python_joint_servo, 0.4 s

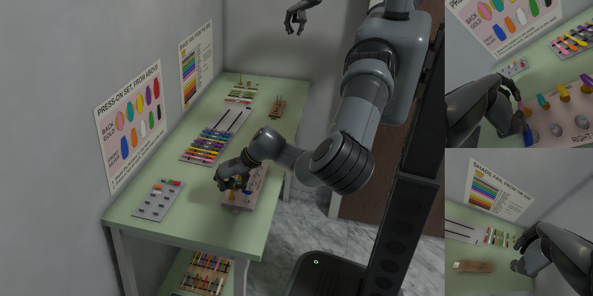R joints 76 132 -78 121 -83 50 -155, 437 -423 353, -1 0 -100, 97 -25 0, 22, tips 17 28 124, 25 66 125, 6 66 124, -13 40 66. L joints -11 80 -44 135 -1 -58 100, 384 283 57, 0 -7 -100, -94 -34 3, 8, tips 17 -28 108, 25 -62 108, 6 -44 71, -13 -40 63. Torso joints 739. Base. Camera -5 1107 790, 38 -75 -54, -89 -45 0
right.servo_j([1.322, 2.313, -1.366, 2.110, -1.453, 0.875, -2.701])
right.gripper.move(0.022)
right.move_thumb(0.017, 0.028, 0.124)
right.move_index(0.025, 0.066, 0.125)
right.move_middle(0.006, 0.066, 0.124)
right.move_ring(-0.013, 0.040, 0.066)
left.servo_j([-0.198, 1.398, -0.764, 2.358, -0.020, -1.018, 1.741])
left.gripper.move(0.008)
left.move_thumb(0.017, -0.028, 0.108)
left.move_index(0.025, -0.062, 0.108)
left.move_middle(0.006, -0.044, 0.071)
left.move_ring(-0.013, -0.040, 0.063)
torso.move(0.739)
base.move(0.000, 0.000, 0.000)

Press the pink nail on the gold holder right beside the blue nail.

right.move_thumb(0.017, 0.027, 0.124)
left.servo_j([-0.196, 1.385, -0.772, 2.346, -0.029, -1.015, 1.739])
left.gripper.move(0.006)
left.move_thumb(0.017, -0.029, 0.107)
left.move_index(0.025, -0.061, 0.108)
left.move_middle(0.006, -0.044, 0.072)
